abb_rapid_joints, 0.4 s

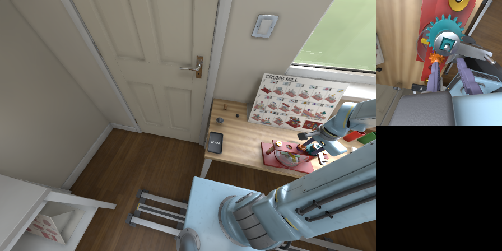R joints 51 19 16 118 -21 50 15, 389 -255 162, 0 0 -100, -86 -52 0, 32. Torso joints 460. Base. Camera 12 201 659, 58 14 -80, 23 -97 0
MoveAbsJ [50.8,19.2,15.9,118.3,-20.7,50.4,15.3], vmax, fine, tool0;
g_MoveTo 31.7;
Set_torso [460.2];
Set_base [0.0,0.0,0.0];

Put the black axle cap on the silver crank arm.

MoveAbsJ [47.3,18.2,16.3,116.2,-21.5,54.0,17.8], vmax, fine, tool0;
Set_torso [461.0];
